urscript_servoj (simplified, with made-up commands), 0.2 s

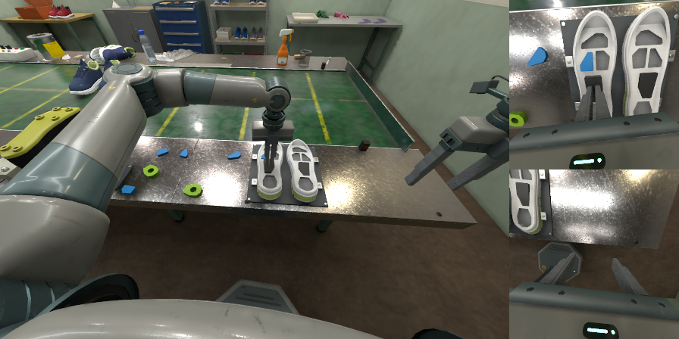R joints -44 109 58 126 -72 91 -129, 440 -393 207, 0 0 -100, 0 -100 0, 88. L joints 94 18 -96 98 -87 85 -91, 580 16 73, 0 0 -100, 16 -99 0, 7. Torso joints 712. Base. Head 8 49. Camera 132 9 547, 64 9 -76, 14 -99 0
right: servoj([-0.7762, 1.9110, 1.0124, 2.1936, -1.2598, 1.5930, -2.2464])
right: rq_move(80)
left: servoj([1.6331, 0.3156, -1.6763, 1.7180, -1.5240, 1.4782, -1.5864])
left: rq_move(241)
set_torso([0.712])
set_base([0.000, 0.000, 0.0000])
set_head([0.1397, 0.8630])

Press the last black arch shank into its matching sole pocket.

left: servoj([1.6211, 0.3146, -1.6831, 1.7169, -1.5366, 1.4695, -1.5857])
left: rq_move(238)
set_base([0.000, 0.000, -0.0004])
set_head([0.1382, 0.8620])
